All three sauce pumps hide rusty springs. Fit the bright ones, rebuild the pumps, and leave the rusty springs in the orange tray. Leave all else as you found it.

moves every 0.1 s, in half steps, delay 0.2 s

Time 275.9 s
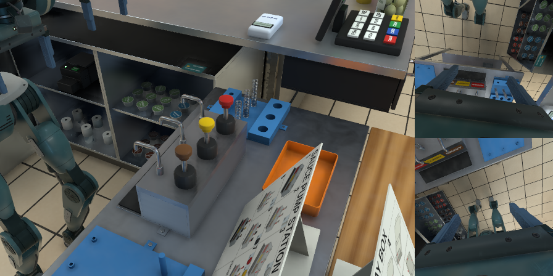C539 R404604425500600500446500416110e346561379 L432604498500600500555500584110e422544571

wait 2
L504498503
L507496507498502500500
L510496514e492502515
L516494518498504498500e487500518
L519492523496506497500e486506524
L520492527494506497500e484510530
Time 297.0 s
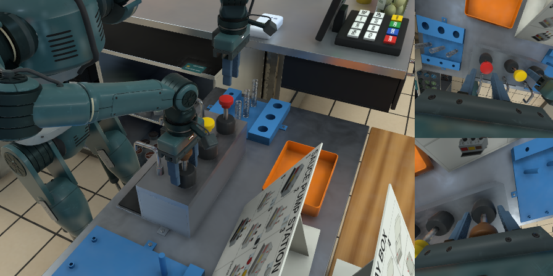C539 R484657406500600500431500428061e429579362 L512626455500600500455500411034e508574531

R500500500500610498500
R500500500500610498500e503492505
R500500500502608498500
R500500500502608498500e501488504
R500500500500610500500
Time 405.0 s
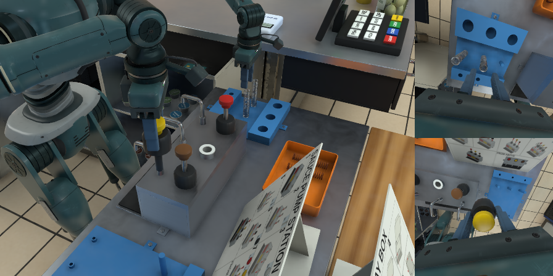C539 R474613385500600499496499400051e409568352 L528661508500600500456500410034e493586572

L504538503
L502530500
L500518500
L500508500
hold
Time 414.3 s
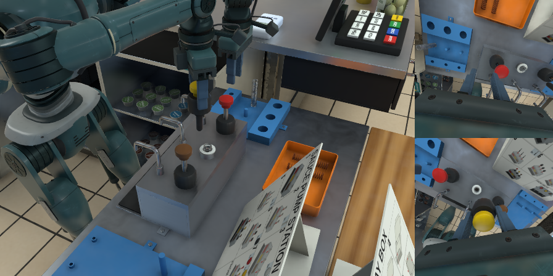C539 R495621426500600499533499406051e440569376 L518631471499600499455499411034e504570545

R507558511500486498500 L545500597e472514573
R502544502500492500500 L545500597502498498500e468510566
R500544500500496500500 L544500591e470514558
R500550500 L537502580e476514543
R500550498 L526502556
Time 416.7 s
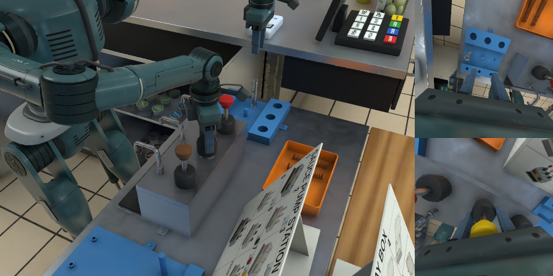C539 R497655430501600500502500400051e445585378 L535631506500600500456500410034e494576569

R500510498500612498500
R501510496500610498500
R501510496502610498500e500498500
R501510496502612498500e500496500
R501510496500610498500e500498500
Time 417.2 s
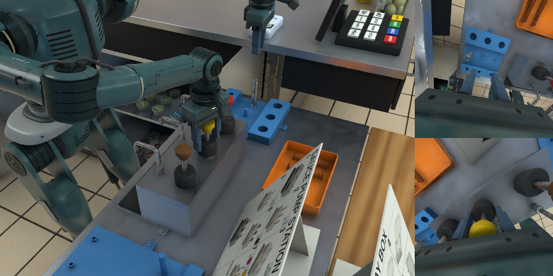C539 R497655430500600499420499439051e445584379 L535631506500600500456500410034e494576569

R501510496501612496500e500496500
R501510496501610496500e500496500
R499508496500610498500e500496500
R499508496498612498500
R499508496498612498500
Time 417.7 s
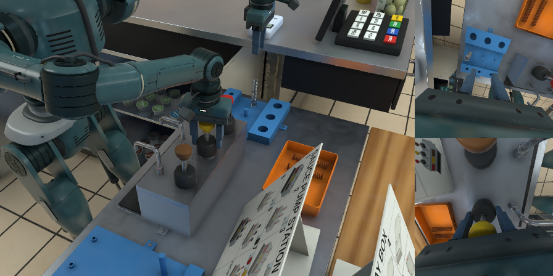C539 R497655430500600500412500548051e446582380 L535631506500600500456500410034e494576569

R499508496498610498500 L500500500
R499508496498610498500
R499508496498610498500
R498508498498610498500e501490504
R498508498498610498500e501486506
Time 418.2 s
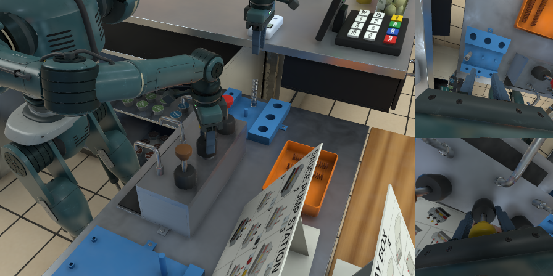C539 R497655430500600500487500599051e445581380 L535631506500600500456500410034e494576569

R498508498500610500500e503492506
R498508498500608500500e501494504
R498508498500588498500e500492502
R498508500500560498510
R500508500500512500500
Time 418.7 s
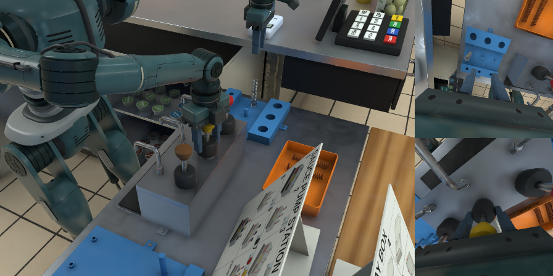C539 R497656430500600499579500562051e446578381 L535631506500600500456500410034e494576569

R500502498500464500500
R500498500500426500500
R500500500500402502500
R500500500500392502500
R500500500500392502500
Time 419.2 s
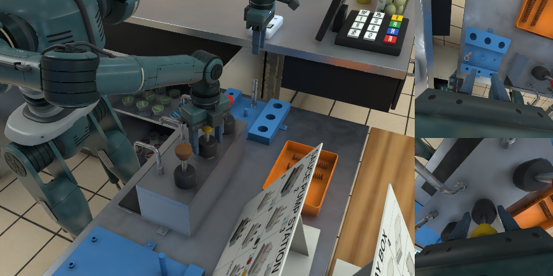C539 R497657430500600499568501573061e446579381 L535631506500600500456500410034e494576569

R500500500500392502500
R500500500500392502500
R500500500500390502500
R500500500500392502500
R500500500500392502500
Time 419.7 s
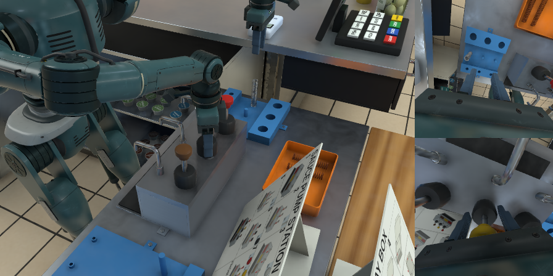C539 R497657430500600499481501598061e446582380 L535631506500600500456500410034e494576569

R500500500500392502500e498502498
R500500500500392502500
R500498500500390502500
R500500500500390502500
R500500500500392502500
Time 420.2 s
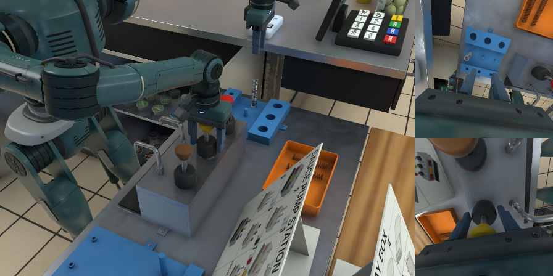C539 R497656430500600499403500523061e445584379 L535631506500600500456500410034e494576569

R500500500500392502500
R500498500500390502500
R500498500500390502500e500500500
R500500500500392502500
R500500500500392502500
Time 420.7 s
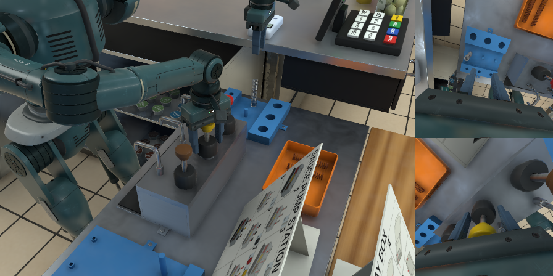C539 R497656430500600499431500427061e445585379 L535631506500600500456500410034e494576569

R500500500500394502500
R500500500500414502500
R500500500500444500481
R500498500500492500500
R500500500500538500500
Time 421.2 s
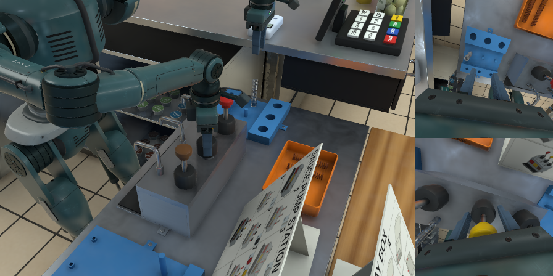C539 R497656430500600500516500401059e445586378 L535631506500600500456500410034e494576569

R500500498500574498500e502492502
R500500498500598498500
R500500498500608498500
R500500498500612498500
R500500498500612498500
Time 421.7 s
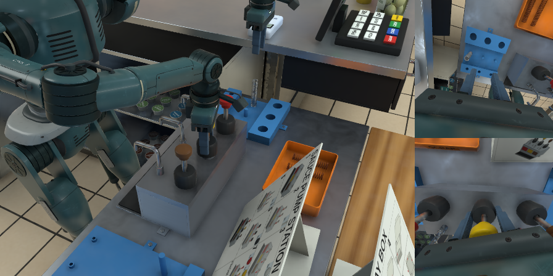C539 R497656430500600500461500408050e445585379 L535631506500600500456500410034e494576569

R500500498500612498500e500486502
R501498496500610498500
R501498496501610496500
R501498496499610496500
R500500498499612496500
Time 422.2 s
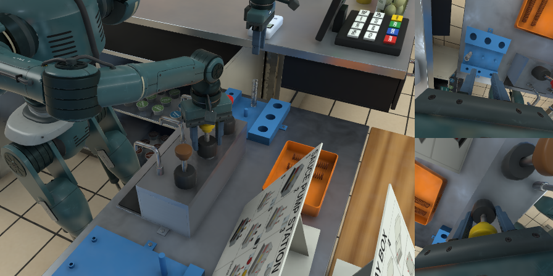C539 R497656430499600500401499487050e446583379 L535631506500600500456500410034e494576569

R500500498501612496500
R500500498501610496500
R500500498499610496500
R501500496499612496500
R500500498499612496500e500484502
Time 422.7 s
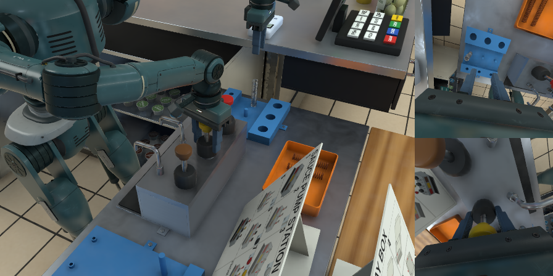C539 R497656430499600500431499573050e446583380 L535631506500600500456500410034e494576569

R500500498496610497500
R500500498496608497500
R500498498498608498500
R500498498498608498500
R500498498498608500500
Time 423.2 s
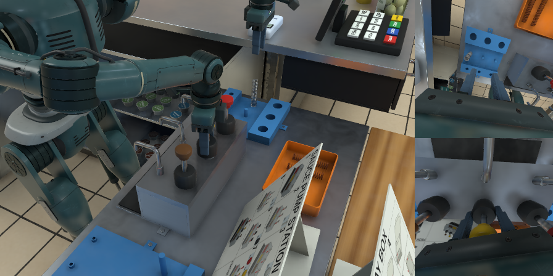C539 R497656430500600501539499592050e445580380 L535631506500600500456500410034e494576569

R500498498498610500500
R500498498498602498500e499480506
R500498498500564498500
hold
hold
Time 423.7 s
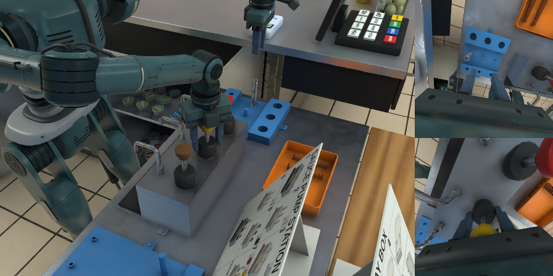C539 R497657430500600499598500519050e446577381 L535631506500600500456500410034e494576569

hold
R500498498500476500510
R500498498500450500500
R500500500500422500500
R500502500500400502500
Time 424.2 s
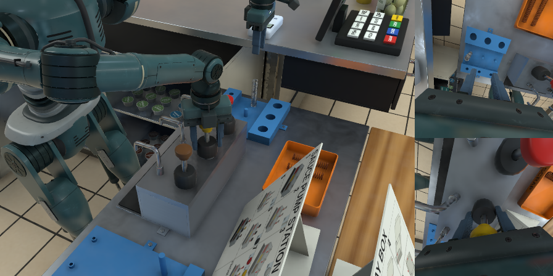C539 R497656430500600500596500528059e446577381 L535631506500600500456500410034e494576569

R500500502500392502500
R500500502500392502500
R500500500498392502500
R500500500500392500500
R500500500500392502500
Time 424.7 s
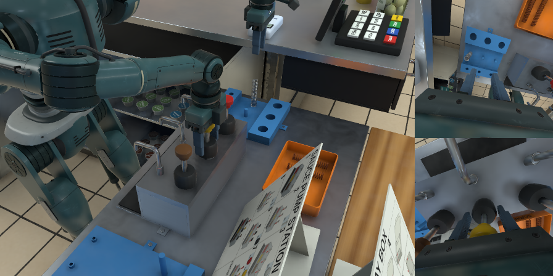C539 R497656430500600499532501595060e446581380 L535631506500600500456500410034e494576569

R500500500500392502500
R500500500500392502500e498500498
R498500500500390502500
R500500500500390502500
R500502500500392502500
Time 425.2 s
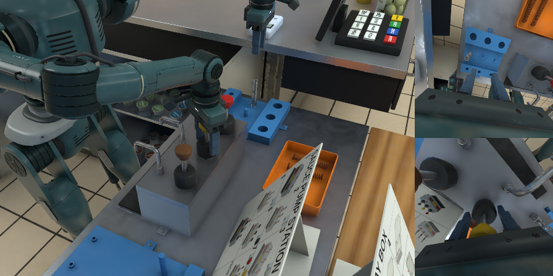C539 R497656430500600499435501576060e445582380 L535631506500600500456500410034e494576569

R500500500500392502500
R500500500500390502500
R500500500500390502500
R500500500500392502500
R500500500500392502500
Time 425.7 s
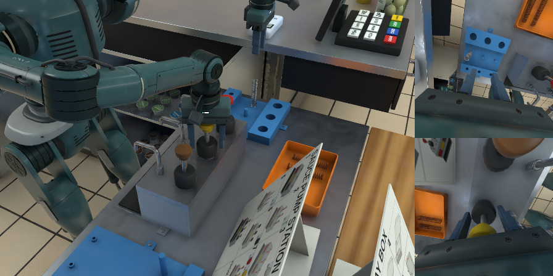C539 R497656430500600499400500491060e445584379 L535631506500600500456500410034e494576569

R500500500500392502500
R500500500500392502500e502498502
R500500500500392502500
R500500500500390500500
R500500500500394502500
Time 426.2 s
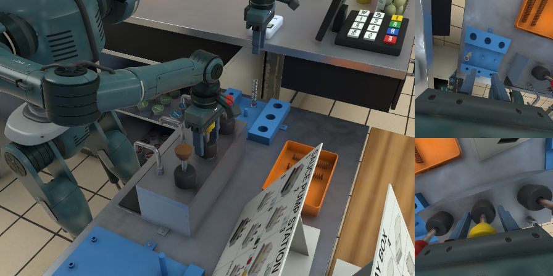C539 R497656430500600499457499410060e445585379 L535631506500600500456500410034e494576569

R500500500500416502500
R500500502500444500482
R500500500500490500500
R500500500500536500500
R500500498500576500500
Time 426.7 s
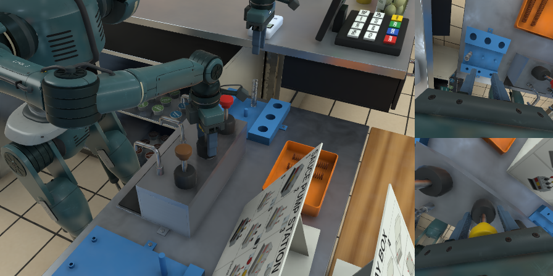C539 R497656430500600500540500408052e445586378 L535631506500600500456500410034e494576569

R500500498500600498500
R500500498500608498500e502492502
R500500498500610498500
R500500498500610498500
R500500498500610498500
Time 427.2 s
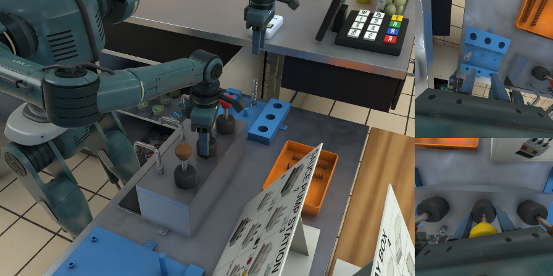C539 R497656430500600500461500408051e445585379 L535631506500600500456500410034e494576569

R501500496501608496500
R501500496501608496500e500492500
R501500496501610496500
R501500496499610496500
R501500496499610496500
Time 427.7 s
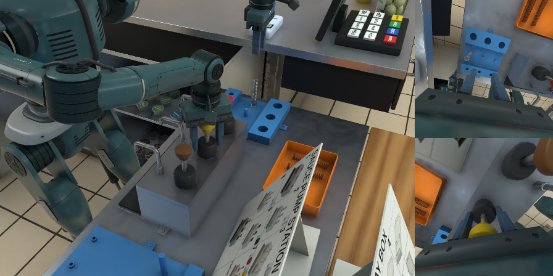C539 R497657430499600500401499488051e446584379 L535631506500600500456500410034e494576569

R501500496499610496500e498486500
R499500496499608496500
R499500496497610495500
R499500496497610495500
R499500496497608495500
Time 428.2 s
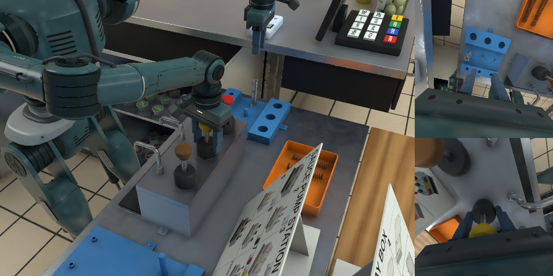C539 R497657430499600501440498580051e446583380 L535631506500600500456500410034e494576569

R499500496496608497500
R498500498496610499500
R498500498496610499500
R498500498498608500500e503482508
R498500498498608500500
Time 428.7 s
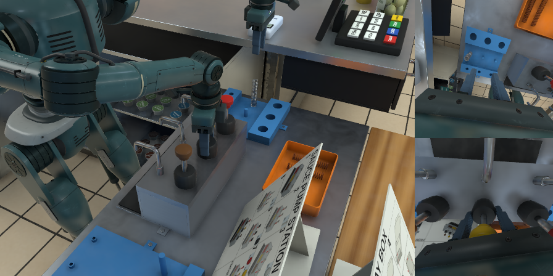C539 R497657430500600501539499592051e445581380 L535631506500600500456500410034e494576569

R498500498498608500500
R500500498498610498500
R500500498498602498500
R500500498498562498500
R500500498498522498500
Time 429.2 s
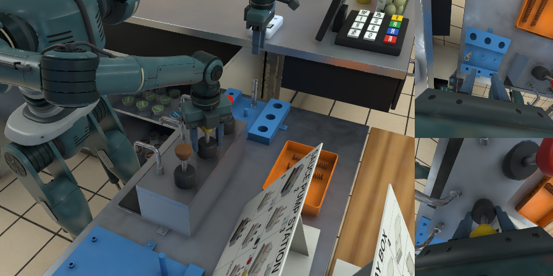C539 R497657430500600500597500523051e446578381 L535631506500600500456500410034e494576569

hold
hold
R500500498498476500510
R500500498498448500509
R500500498500422500500
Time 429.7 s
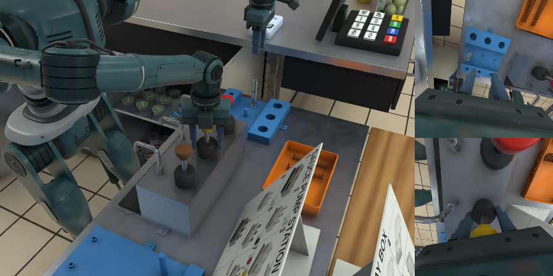C539 R497657430500600500600500494051e446577382 L535631506500600500456500410034e494576569

R500500502500402500500
R500500502500394502500
R500500502498390502500
R500500500498390502500
R500500500500390502500
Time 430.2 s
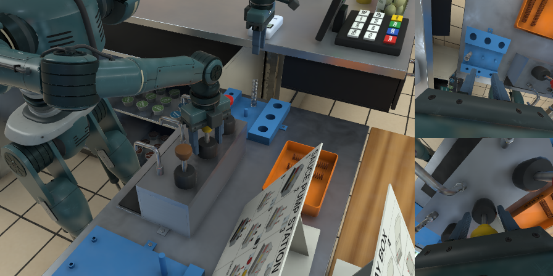C539 R497657430500600500569500573060e446580380 L535631506500600500456500410034e494576569

R500500500500392502500
R500500500500392502500
R500500500500390502500e498500498
R500500500500392502500
R500500500500392502500
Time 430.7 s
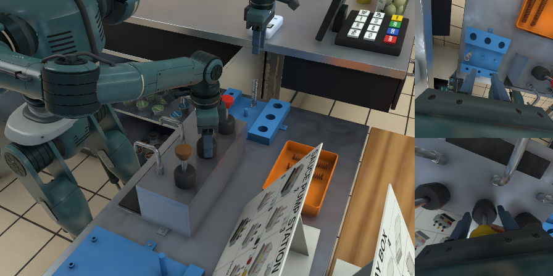C539 R497657430500600499481501598060e446582380 L535631506500600500456500410034e494576569

R500500500500392502500
R500500500500390502500
R500502500500390502500
R500500500500392502500
R500500500500392502500
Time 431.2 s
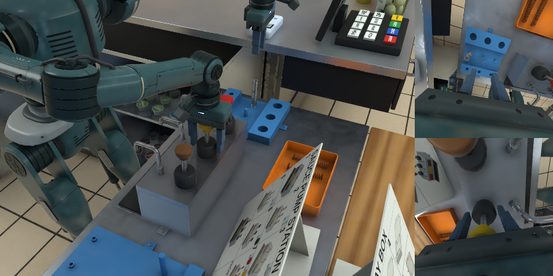C539 R497657430500600499403500523060e445584379 L535631506500600500456500410034e494576569

R500500500500392502500
R500500500500392502500
R500500500500390502500e502498502
R500500500500390502500
R500500500500392502500
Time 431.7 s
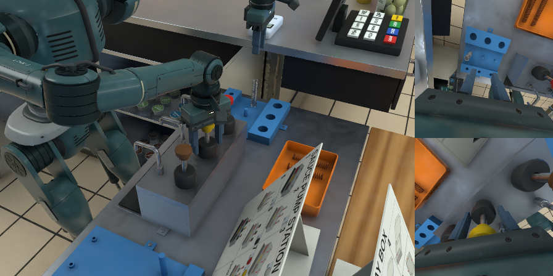C539 R497657430500600499424500435060e445586379 L535631506500600500456500410034e494576569

R500500500500396502500
R500500500500416500500
R500500500500442500482
R500500500500490500500
R500500500500538500500
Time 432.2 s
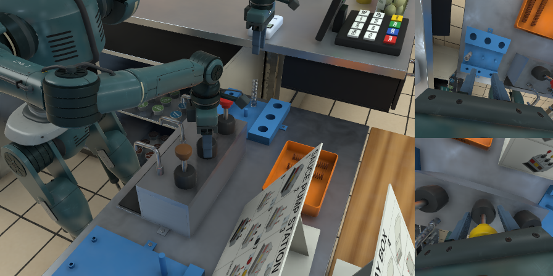C539 R497657430500600500516500401060e445587378 L535631506500600500456500410034e494576569

R500500498500576500500
R500500498500600498500
R500500498500608498500e503490505
R500500498500610498500
R501500496500610498500
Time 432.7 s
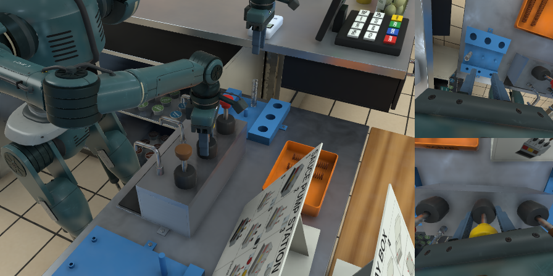C539 R497657430500600500461500408050e445586379 L535631506500600500456500410034e494576569

R501500496500610498500
R501500496501610496500
R501500496499610496500
R501500496499610496500
R501500496499612496500e498486500
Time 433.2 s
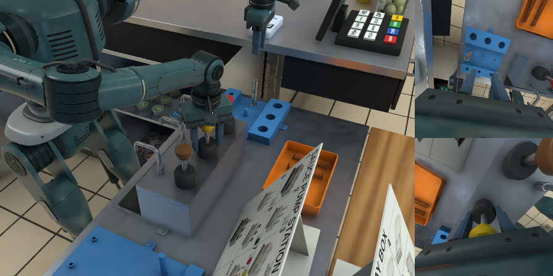C539 R497657430499600500401499487050e446585379 L535631506500600500456500410034e494576569

R501500496499610496490
R499500496499612496500
R499500496499610496500
R499500496498610498500
R499500496498610498500
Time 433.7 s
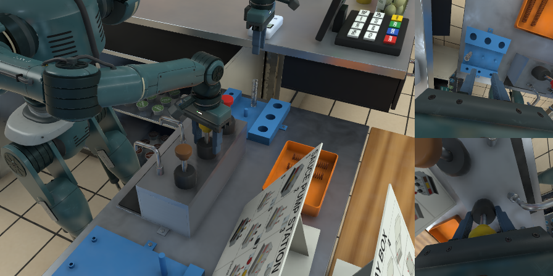C539 R497657430500600501440499580050e445583379 L535631506500600500456500410034e494576569

R498500498498610498500
R498500498498610500500e503486506
R498500498498606500500
R498500498498586500500
R498500498500568500500
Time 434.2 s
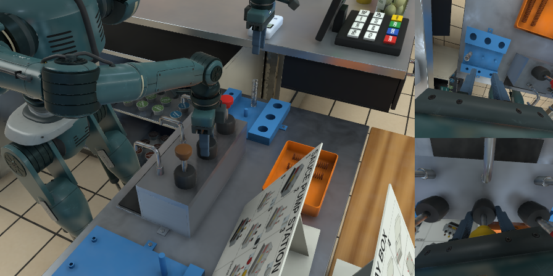C539 R497658430501600500529500596050e446581380 L535631506500600500456500410034e494576569

R498500498500558500500
R500500498500554498500
R500500498500554498500
R500500498500556498500
R500500498500556498500
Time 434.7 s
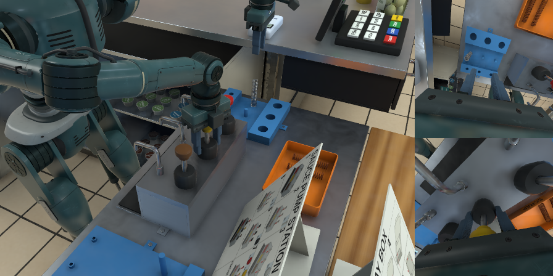C539 R497658430500600500582500558050e446580381 L535631506500600500456500410034e494576569

R500500498500554498500e499484504
R500500500500494500500e500500500
R500500500500476502490
hold
hold
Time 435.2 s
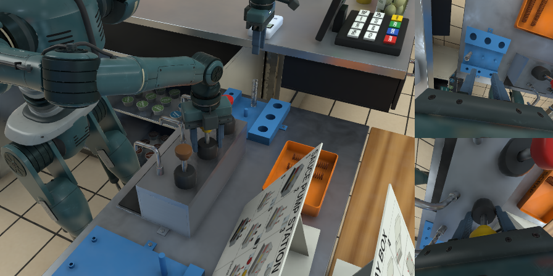C539 R497658430499600500594501534050e446580381 L535631506500600500456500410034e494576569

hold
R500500500500500500517
hold
hold
hold
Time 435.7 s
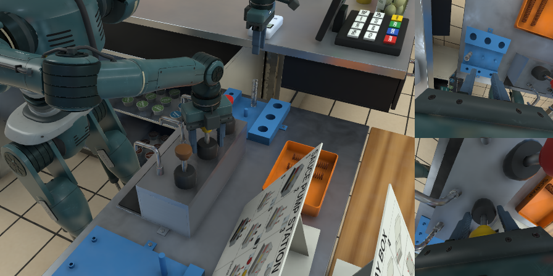C539 R497658430499600500594501534063e446580381 L535631506500600500456500410034e494576569

R500498500
R500488500500504500500
R500474502500506500500
R500448502500510500500
R500428500500516500500
R502420502500520500500
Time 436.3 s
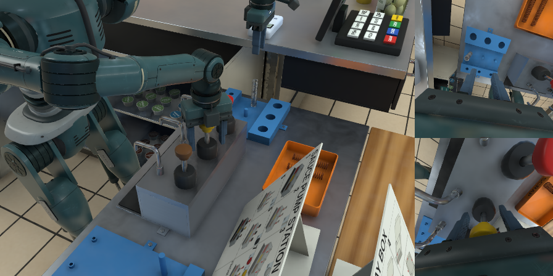C539 R497653430499600500595501531067e445576380 L535631506500600500456500410034e494576569

R503422508500520500500
R513440526500520500500
R522458547500520500500
R531480567500522500500
R537496580500522500500
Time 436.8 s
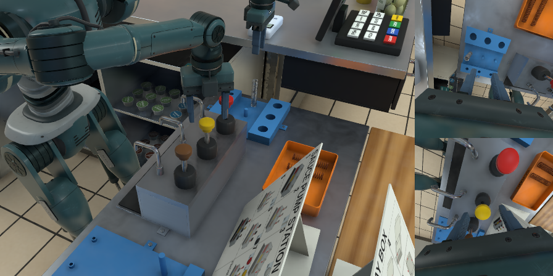C539 R498635433500600500599500515067e444568383 L535631506500600500456500410034e494576569

R536504576500518500500
R530506561500516500500
R520506541500512498500
R513504526500506498500
R506502513
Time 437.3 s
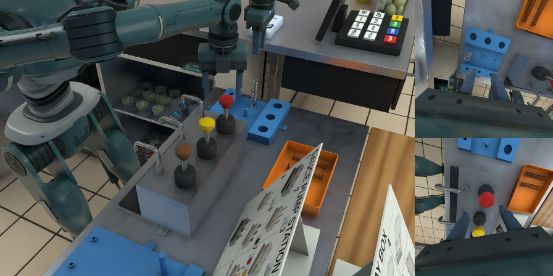C539 R508633453499600499600501495067e454570404 L535631506500600500456500410034e494576569

hold
hold
hold
hold
R500514498500504500500
R500532498500508500500
